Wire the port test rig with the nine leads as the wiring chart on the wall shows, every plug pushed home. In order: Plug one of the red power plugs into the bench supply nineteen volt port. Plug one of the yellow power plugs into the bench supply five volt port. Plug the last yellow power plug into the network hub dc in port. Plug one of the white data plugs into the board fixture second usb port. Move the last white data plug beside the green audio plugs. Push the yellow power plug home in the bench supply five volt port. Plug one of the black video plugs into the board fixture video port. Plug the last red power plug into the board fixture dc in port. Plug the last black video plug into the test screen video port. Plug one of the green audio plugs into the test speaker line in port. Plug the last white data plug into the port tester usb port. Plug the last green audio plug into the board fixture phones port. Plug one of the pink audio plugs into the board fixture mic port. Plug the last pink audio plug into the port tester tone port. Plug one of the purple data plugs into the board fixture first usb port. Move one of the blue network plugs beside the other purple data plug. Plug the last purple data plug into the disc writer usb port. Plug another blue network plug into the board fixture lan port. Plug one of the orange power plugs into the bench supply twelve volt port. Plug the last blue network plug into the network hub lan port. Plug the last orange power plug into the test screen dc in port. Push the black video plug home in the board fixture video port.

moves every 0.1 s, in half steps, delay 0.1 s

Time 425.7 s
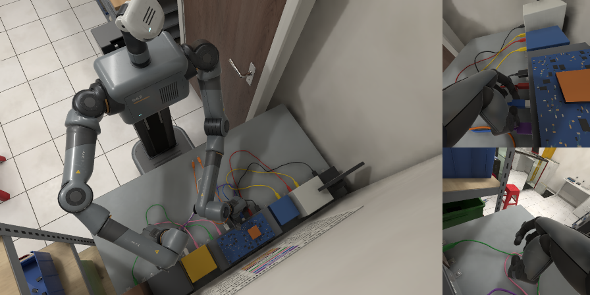C568 R453802264491597476417506555010t517528607i526565609m506544575r487540566e408723292 L545826297518594471441487421000t512465607i525441610m506455563r486457556e515772379

hold
hold
hold
L503502497
L502502494
L503500493
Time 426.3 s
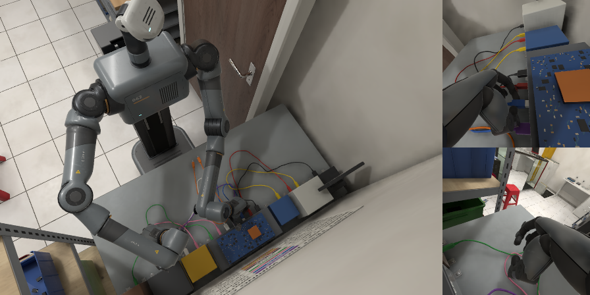C568 R453802264491597476417506555010t517528607i526565609m506544575r487540566e408723292 L545826297518594471441487421000t512465607i525441610m506455563r486457556e516771378

hold
hold
L504502489500496500500
L506502485500490500500
L507500481500490500500e501474475
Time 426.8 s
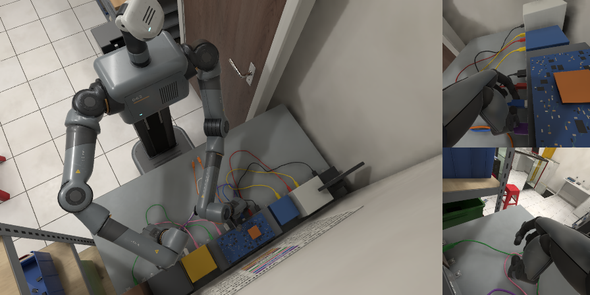C568 R453801264491597476417506555010t517528607i526565609m506544575r487540566e408723292 L545826296518594472443487419000t511464607i525441610m506455563r486457556e515770377

L508500479500494500500e507474477
L510500480498496499500e505476481
L511502478e503478482
L513502477t512475483i498527478e503478480
L513502477e501480481
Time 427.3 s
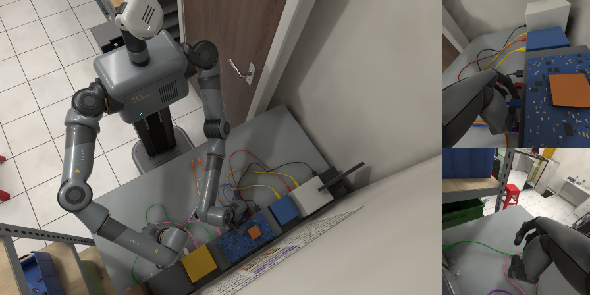C568 R453801265491597476417506555010t517528607i526565609m506544575r487540566e408723292 L546825294520594473447487416000t509463607i525441610m506455563r486457556e516765372

L510502480e499484485
Le500490489
R501502496 L506502483
hold
Lt511481489i498522484
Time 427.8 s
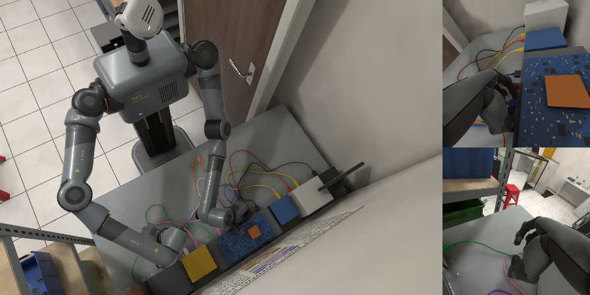C568 R453801265491597476417506555010t517528607i526565609m506544575r487540566e408723292 L547825293520594473447487416000t508462606i525441610m506455563r486457556e516763371

L505502487t504493497i499509496
L503502493t500501500i500499500
R504504495 L503500499t500502500
L500502506t500503500i500498499
L494506515499510502500t500504500i500498499
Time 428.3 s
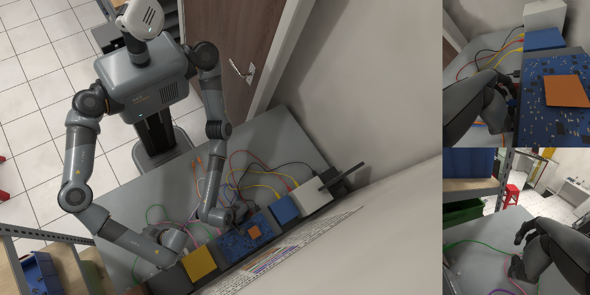C568 R453802264491597476417506555010t517528607i526565609m506544575r487540566e408723292 L547825293520594472447487417000t507463606i525440611m506455563r486457556e517765372

L489508524499520504500t502508501i501494500m500500502r500501502
L487512529496522505500t506510502i501493500m500501505r500501505
L488512530496520505500t507509502i501493500m500500506r500501505
L493508519497512503500t509507502i500497499m500500506r500501505
L498504506t505501500m500500506r500501505
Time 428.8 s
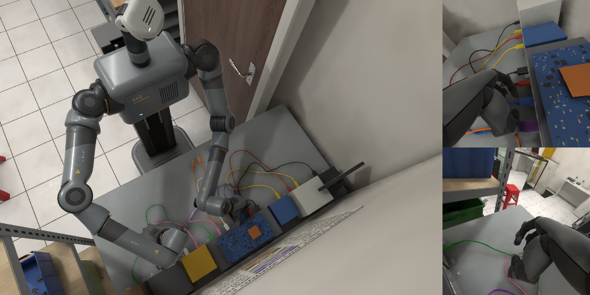C568 R453802264491597476417506555010t517528607i526565609m506544575r487540566e408723292 L544827298512593466434482427012t514473607i526434609m506455569r487458561e522773383

L498502499502502501500t502498500i500500499r500501505
L500502500t500497500m500501503
R500500500 L502502501500500500500t500497500i500501500
L502500501t500499499i500500501
L500490500t501495498i500504499m500500499r500500499
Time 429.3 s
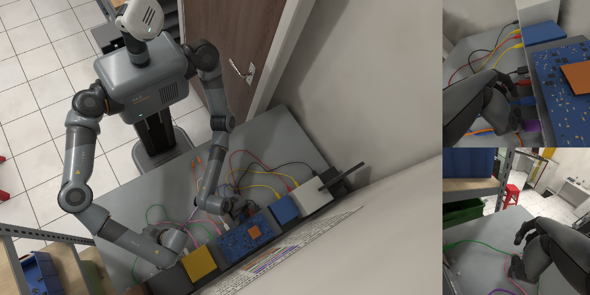C568 R453802264491597476417506555010t517528607i526565609m506544575r487540566e408723292 L543827299512594467434482427010t517472608i526435608m506456574r487459566e522774385

L499476502t501490496i499509496m500500497r500500497
L496462511500504500500t501489496i499511495
L489452524502510501500t499504502i500497502m500500502r500500501
L483448538504520500500
L481446549505532498500e534516552
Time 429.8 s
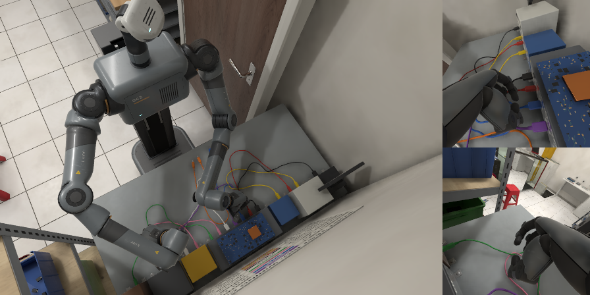C568 R453802264491597477417506555010t517528607i526565609m506544575r487540566e408723292 L542818302509594467430483431001t518466606i525441607m506456573r487459565e524776388

L479450554508544497500e530520561
L478456556510550495500e505528564
L480462557511552494500e501526565
L478462556511552494500e520512564
L479464554508550495500e535500560
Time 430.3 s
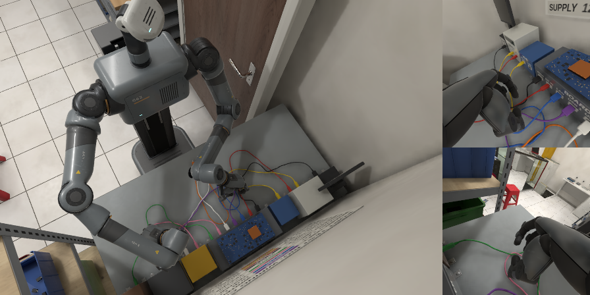C568 R453802264491597477417506555010t517528607i526565609m506544575r487540566e408723292 L536805317500596472406490467009t517472608i526436609m506456575r487459566e529782405

L484468547507544494500e535494554
L489480528506526496500e520494531
L496494509503508499500e505498508
Le502500501
hold
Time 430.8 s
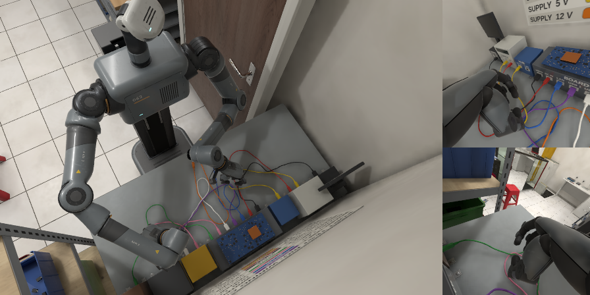C568 R453802264491597476417506555010t517528607i526565609m506544575r487540566e408723292 L533799326496597476400494492009t517472608i526436609m506456575r487459566e535781416

hold
L499502502502502501500
L497506503505506504500
L492510505510512506500e494504504
L488516508514520508500e492506505
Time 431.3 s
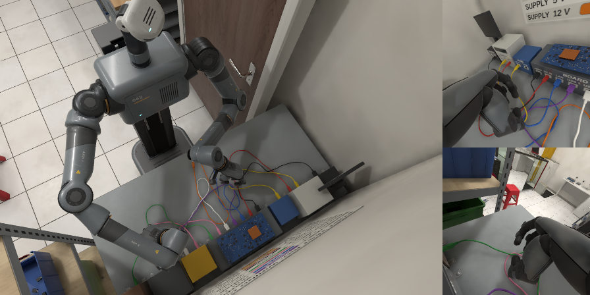C568 R453802264491597476417506555010t517528607i526565609m506544575r487540566e408723292 L533800326494597478400493494009t517472608i526436609m506456575r487459566e535781416

L483522511519526512500e490506509
L479526515523534513500e489508511
L476526518524542516500e487508512
L472528522524548520500e486510514
L469528525524552522500e483510515
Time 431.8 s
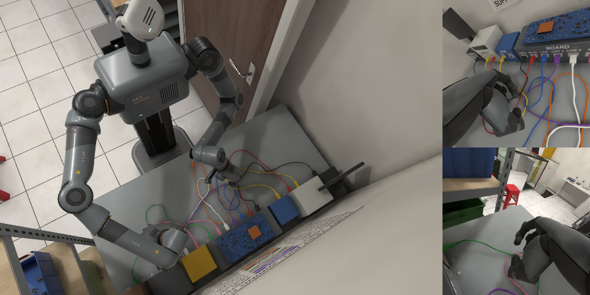C568 R453802264491597476417506555010t517528607i526565609m506544575r487540566e408723292 L526807331478598503405478524009t517472608i526436609m506456575r487459566e532783418

L466528528523558524500e483510517
L465526529520564525500e480510518
L464522531515568527500e479510520
L466520532511572528500e479510520
L466518532506574528500e477510521
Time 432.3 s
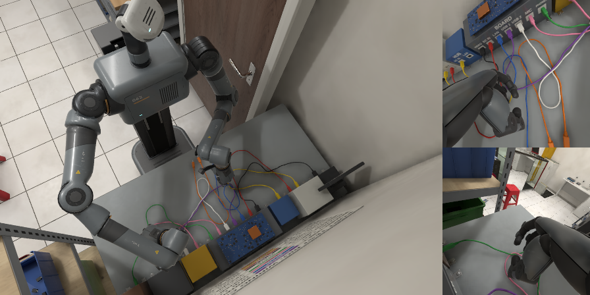C568 R453802264491597476417506555010t517528607i526565609m506544575r487540566e408723292 L517813339468588534436453561009t517472608i526436609m506456575r487459566e527786423

L467514530499572530500e477510521
L471510530493570529500e477510521
L475510527489570528500e477508521
L476508523484566526500e478506519
L479506520480560524500e479506520
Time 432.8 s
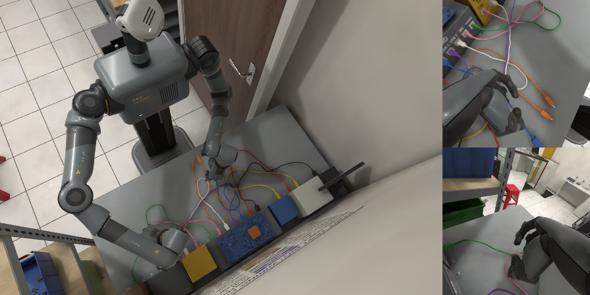C568 R453802264491597476417506555010t517528607i526565609m506544575r487540566e408723292 L508817348477583552510449586009t517472608i526436609m506456575r487459566e521788429

L480506518478556524500e480506518
L482504514475550520500e481504516
L485502511474544518500e482504514
L488502508476538517500e485502511
L492502505478530513500e487502510
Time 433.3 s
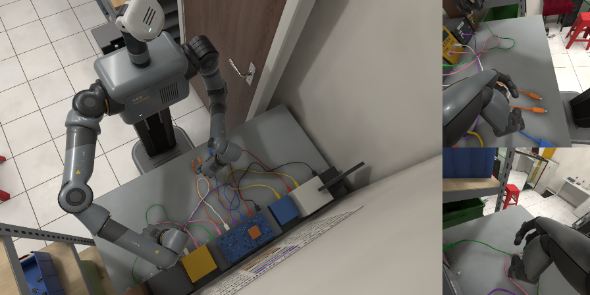C568 R453802264491597476417506555010t517528607i526565609m506544575r487540566e408723292 L503818352483590541558476578009t517472608i526436609m506456575r487459566e516790434

L492500503481524510500e488502508
L494500504486518508500
L495500502492512505500
L497500501495506502500
hold
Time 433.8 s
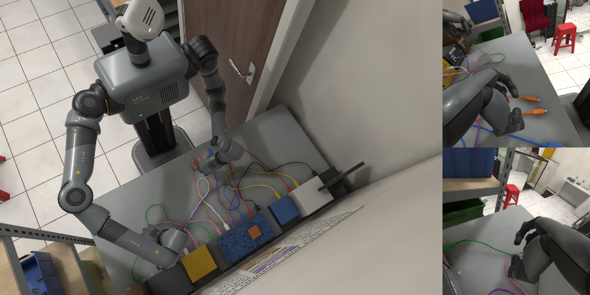C568 R453802264491597476417506555010t517528607i526565609m506544575r487540566e408723292 L502818352482594531573491568009t517472608i526436609m506456575r487459566e514790436

hold
L496518511500502500500
L494536521500504500500
L493540525500504500500
L493536523500504500500e487498523
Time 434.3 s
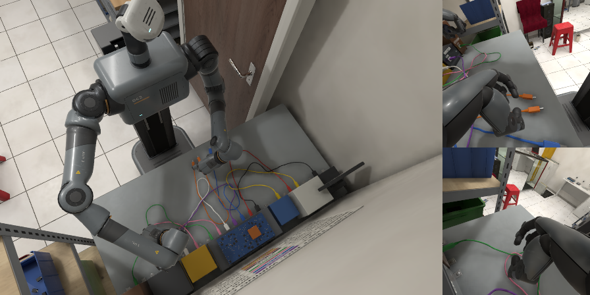C568 R453802264491597476417506555010t517528607i526565609m506544575r487540566e408723292 L501823355483594531574492567009t517472608i526436609m506456575r487459566e513790439

L495532519500504500500
L492530514500504500500
L494530510500504500500
L495526509500504500500
L496520505500504500500
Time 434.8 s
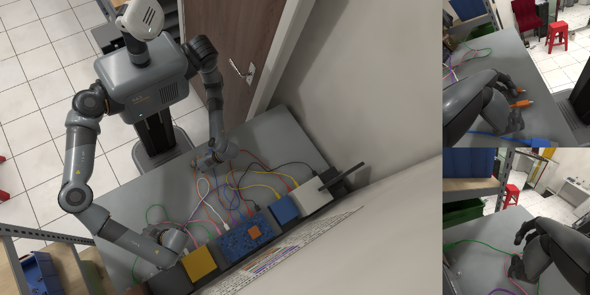C568 R453802264491597476417506555010t517528607i526565609m506544575r487540566e408723292 L499832360484594531577492564009t517472608i526436609m506456575r487459566e511789444

L497516503500504500500
L499516504
hold
hold
L498506506t500498499i500499501
L499500504t501494498i500503500m500500498r500500499
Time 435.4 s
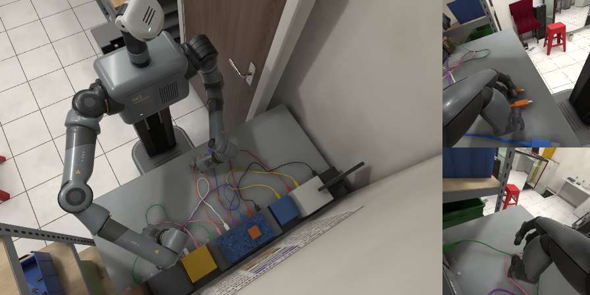C568 R453802264491597476417506555010t517528607i526565609m506544575r487540566e408723292 L498833359483594530578494562008t517472608i525438607m506456575r487459566e511789444

L504498500t501489496i499507498m500500497r500500497
L510500495t502487495i499510496
L508506497t499504502i500497502m500500502r500500502
L503512499
L499512502t499507503i500495503m500500502
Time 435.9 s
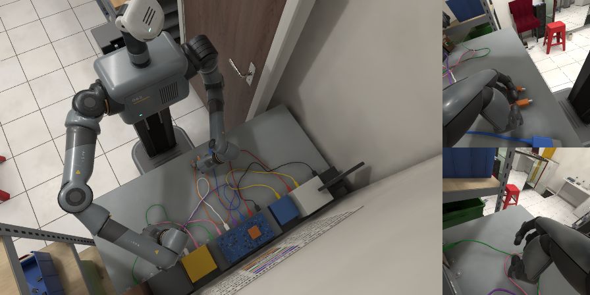C568 R453802264491597476417506555010t517528607i526565609m506544575r487540566e408723292 L499833359484594531578492562000t518465606i525441607m506456573r487459564e512789443

L494508504t500504501r500500501
L492502505t500501500
L490502505i500500499
hold
Lt500499500
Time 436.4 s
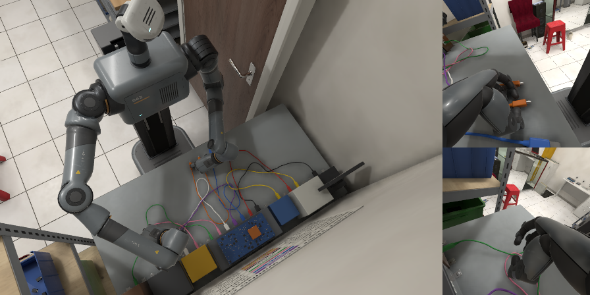C568 R453802264491597476417506555010t517528607i526565609m506544575r487540566e408723292 L498835360485594531578492562008t517471608i525437609m506456575r487459567e512789444

hold
hold
hold
L503500499
L504500500
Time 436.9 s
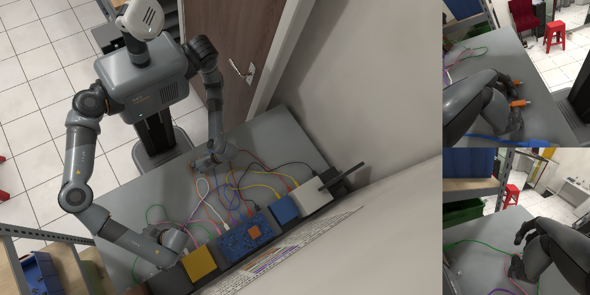C568 R453802264491597476417506555010t517528607i526565609m506544575r487540566e408723292 L498835360485594531578492562007t517470608i525437609m506456575r487459567e512789444

hold
hold
hold
Lt500496500i499504500
hold
Li499505500
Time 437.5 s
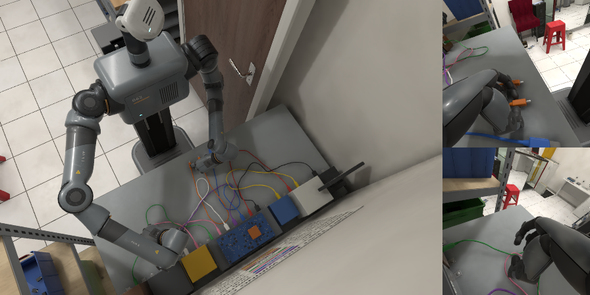C568 R453802264491597476417506555010t517528607i526565609m506544575r487540566e408723292 L498835360485594531578492562004t517468608i525439609m506456575r487459567e512789444

Lt500498500i500505500
Lt500502500i500500501
Lt501492496i499508495m500500498r500500498
Lt503481489i499517487m500500497r500500497
Lt504478487i498520485m500500497
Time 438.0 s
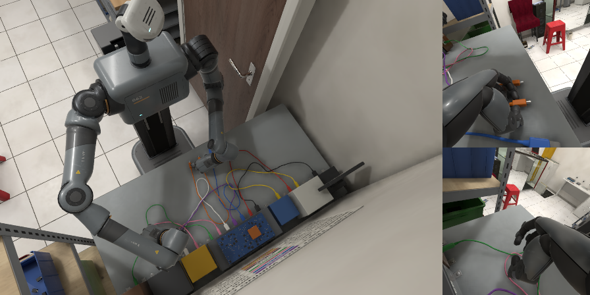C568 R453802264491597476417506555010t517528607i526565609m506544575r487540566e408723292 L498835360485594531578492562000t517466607i525443608m506456574r487459566e512789444

Lt504482490i499516489m500500497r500500497
Lt503485492i499515491m500500497r500500497
Lt502488494i499512493m500500497r500500497
Lm500500497r500500497
Lm500500497r500500497
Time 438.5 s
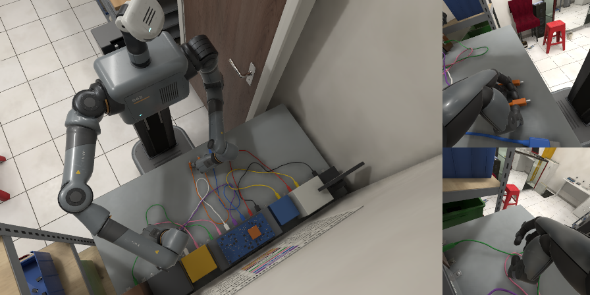C568 R453802264491597476417506555010t517528607i526565609m506544575r487540566e408723292 L498835360485594531578492562000t517466607i525443609m506456569r487459561e512789444

L505492504499500502500
L511476511496498505500m500500497r500499497
L521464517494490504500e489496524
L534460524496482505500
L547464533496470505500t502486494i499513492m500499498r500499499
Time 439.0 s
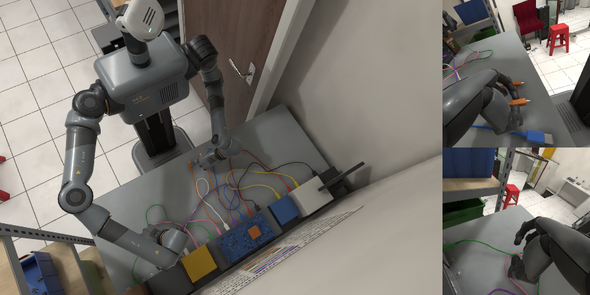C568 R453802264491597477417506555010t517528607i526565609m506544575r487540566e408723292 L502829362481594528575496566000t517466607i525443609m506456565r487458557e511788447

L562472539497456503500t503484492i499516490
L571478543499448502500t503481490i498518488
L575480544500444500500t504479488i498520486e450486545
L580482537500440500500t505476486i498522483
L585482529500440500500t506474483i498524480
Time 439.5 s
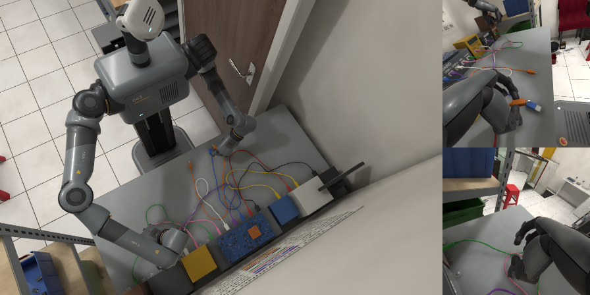C568 R453802264491597476417506555010t517528607i526565609m506544575r487540566e408723292 L520822373469594514537499593000t516465607i525443609m506455563r486458557e502785460

L591484514500442500500
L598486497500440500500t506473482i498526479
L602488486500440500500e509508482
L602488481501442498500e525506486
L602490481501442498500
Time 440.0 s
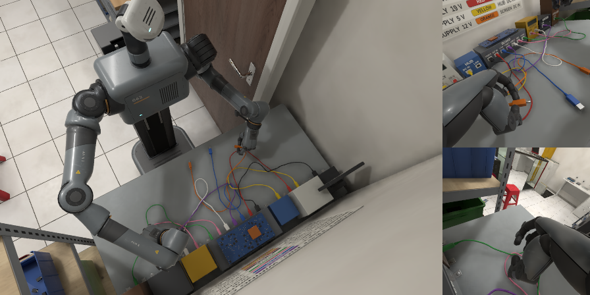C568 R453802264491597476417506555010t517528607i526565609m506544575r487540566e408723292 L544818374465594497486498599000t516465608i525443609m506455563r486458557e497785460

L602488481499442497500
L602490481499442497500e523512468
L602492481499442497500e531506475
L603494482501440498500e528510461
L603498484501440498500e523512447
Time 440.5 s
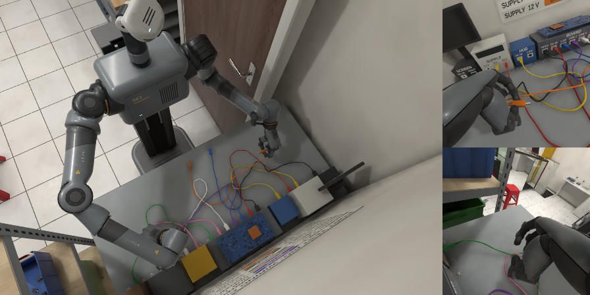C568 R453802264491597476417506555010t517528607i526565609m506544575r487540566e408723292 L575816368473594478432498573000t514465608i525443610m506455563r486458557e504788453

L599498482499442497500e532508457
L600496481499440497500e538506452
L599498482501440498500
L594500478500440500500e539500432
L577504474501440503500e539494438
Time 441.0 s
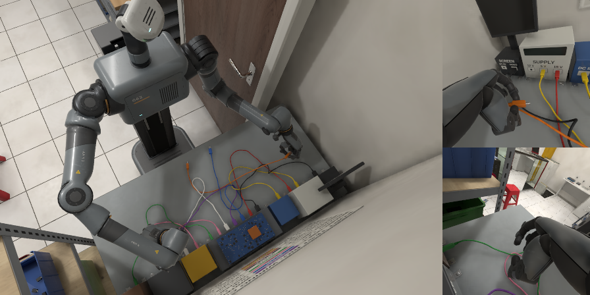C568 R453802264491597476417506555010t517528607i526565609m506544575r487540566e408723292 L603816364488594467403497526000t514465608i525443610m506455563r486458557e513790438

L555510470504440506500e530494432
L531516465505440508500t509473481i498526477e531492437
L513518460504440512500e526490439
L506520457501440513500e529486442
L501522458499442515500e528482440
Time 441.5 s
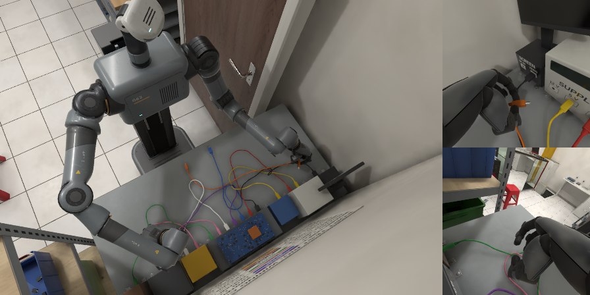C568 R453802264491597476417506555010t517528607i526565609m506544575r487540566e408723292 L614820355498594466406487469000t514465608i525443610m506455563r486458557e522788421

L502522462497444514500e530476445
L502522462494446515500e527474442
L502516473496458511500
L499506487498480506500
L499500497t509474483i498525479
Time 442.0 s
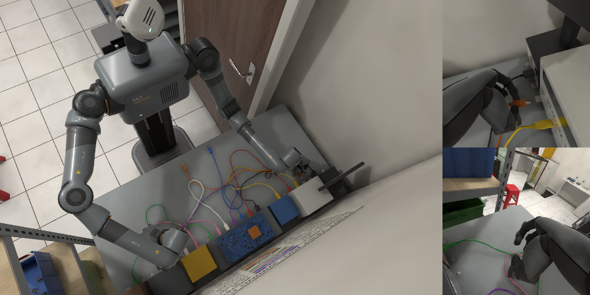C568 R453802264491597476417506555010t517528607i526565609m506544575r487540566e408723292 L615825346503593464431476432000t515465608i525443610m506455563r486458557e529782406

Lt508478486i498522482m500500499r500499499
Lt508482490i499518486m500499498r500499498
Lt506486493i499515490
Lt505487493i499514490
Lm500501501r500500501
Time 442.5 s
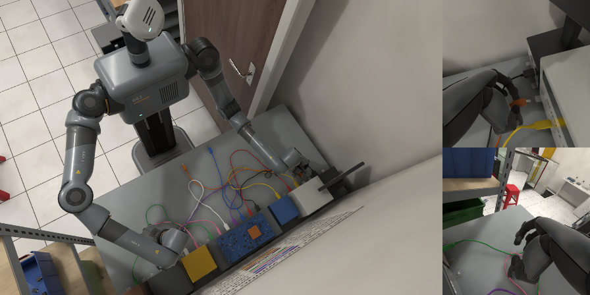C568 R453802264491597476417506555010t517528607i526565609m506544575r487540566e408723292 L615825346503593464432476431000t517465608i525443610m506454562r486457555e529782405

hold
L503502497
L509506488
L511506483
L511504483
L508502486
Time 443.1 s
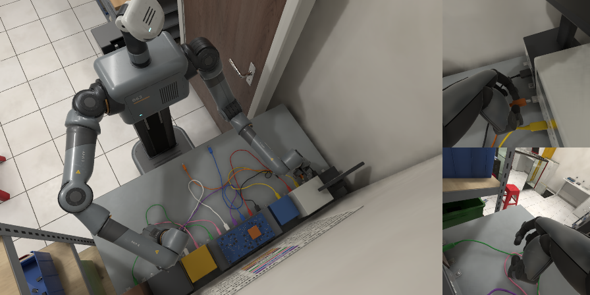C568 R453802264491597476417506555010t517528607i526565609m506544575r487540566e408723292 L616826344503593464431476431000t517465608i525443609m506455563r486457556e530780403

L506498490499502497500
L505498491
L505500491
L506500490
L506498490
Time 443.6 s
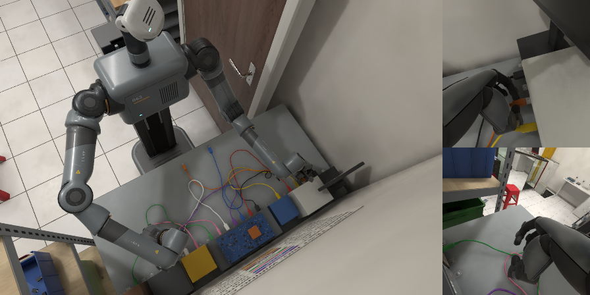C568 R453802264491597476417506555010t517528607i526565609m506544575r487540566e408723292 L618826341504593464431476432000t517465608i525443609m506455563r486457556e532779401

L505498491t505484492i499516489m500500501
Lt506481490i499518487
Lt507478488i499520484
R501500498 L503500493t507476486i499522482
Lt507474484i498524480
